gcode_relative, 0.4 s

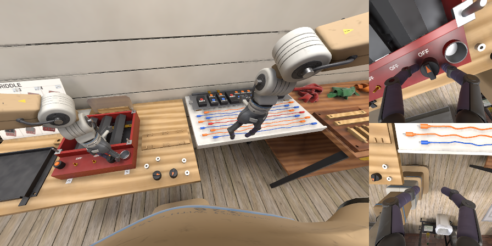R 328 -271 1049, -1 0 -100, -1 -100 0, 45, tips 0 -31 146, 0 30 146. L 377 283 919, 0 0 -100, -40 -92 0, 46, tips 0 31 145, 0 -31 146. Base. Camera 93 -12 1455, 63 -10 -77, -15 -99 0

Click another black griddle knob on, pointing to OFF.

T1 G91 G1 X-0.4 Y0.5 Z0.3 A0.0 B0.0 C0.0 S44.6
T2 G91 G1 X-8.4 Y-26.2 Z59.2 A-0.1 B0.1 C-1.8 S51.7
T2 M100 (thumb) 0.0 3.3 1.4
T2 M100 (index) 0.0 -3.3 1.0
